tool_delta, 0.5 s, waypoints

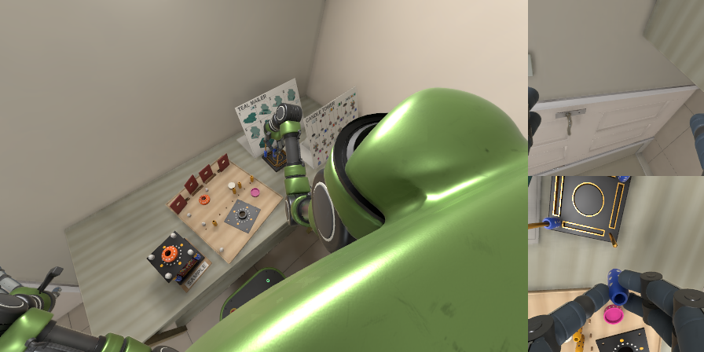R 49 706 600, 7 100 -5, 83 -9 -55, 7, tips 0 -13 146, 12 11 147, -12 12 147. L -642 600 37, -79 47 39, 43 88 -21, 126, tips 0 75 145, 12 -74 147, -12 -74 147. Base. Head -40 57. Camera 901, 0 84 54, 100 0 0

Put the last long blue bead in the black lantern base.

R532506506500501503493t500506498i500495498m500493497 L500500500 B500500500 E501499
